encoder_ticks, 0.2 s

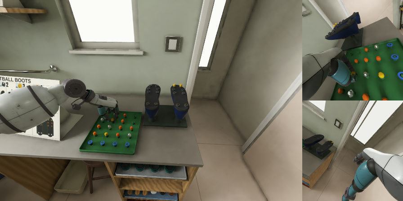R joints 105 82 -17 124 -85 110 -142, 469 -433 469, 0 0 -100, 100 0 0, 119, tips 21 -14 152, 30 130 154, 6 130 155. L joints 89 61 -59 105 91 -60 -26, 713 253 37, 1 -1 -100, -48 88 -1, 0, tips 21 -44 153, 24 -74 154, 9 -55 79. Torso joints 369. Base. Head 3 36. Camera 244 5 514, 81 4 -59, 5 -100 0
3241,2982,1856,3459,1086,3295,437,119,21,-14,152,30,130,154,6,130,155,3063,2747,1372,3244,3088,1363,1752,0,21,-44,153,24,-74,154,9,-55,79,369,0,0,2048,2082,2457

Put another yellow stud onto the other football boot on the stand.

3239,2985,1856,3459,1087,3292,436,119,21,-14,152,30,130,154,6,130,155,3087,2748,1366,3248,3097,1350,1763,0,24,-58,148,26,-60,150,9,-56,78,369,0,0,2048,2083,2457
